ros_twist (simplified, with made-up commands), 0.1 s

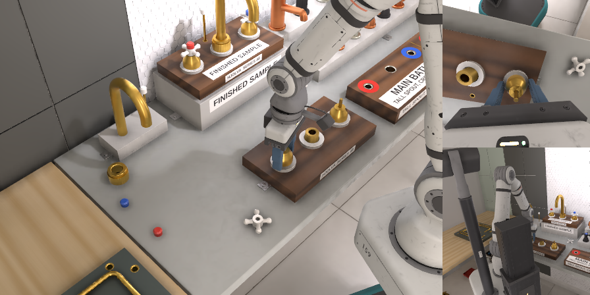R 242 -294 55, 0 0 -100, 76 65 0, 52. Base. Camera 620 414 894, -22 -67 -71, -94 34 -3

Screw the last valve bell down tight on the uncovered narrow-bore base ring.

twist: {linear: {x: 0.000, y: 0.000, z: 0.000}, angular: {x: 0.01, y: -0.02, z: 2.12}}
gripper: {position: 0.052}
cmd_vel: {linear: {x: 0.000, y: 0.000}, angular: {z: 0.00}}
